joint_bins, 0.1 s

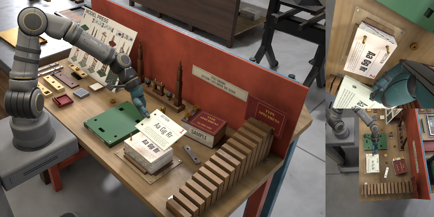R joints -41 24 -66 120 -38 37 -54, 362 -277 1054, -26 -95 -15, 38 5 -92, 0, tips 12 34 104, 19 44 105, 7 46 105. Torso joints 593. Base. Camera -235 -948 1765, 56 57 -60, 72 -69 3

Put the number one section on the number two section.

132 134 137 123 134 141 119 0 128 128 128 128 128 128 128 128 128 128 128 128 128
